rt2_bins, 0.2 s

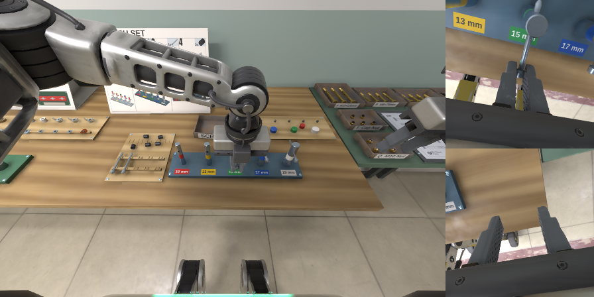R 347 -378 166, 21 0 -98, -1 -100 0, 44. L 348 -37 84, 0 0 -100, -1 -100 0, 9. Base. Head 0 50. Camera 117 0 430, 64 0 -77, 0 -100 0

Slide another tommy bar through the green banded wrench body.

0 128 128 128 128 128 128 152 132 128 128 128 128 128 254 128 128 128 128 128
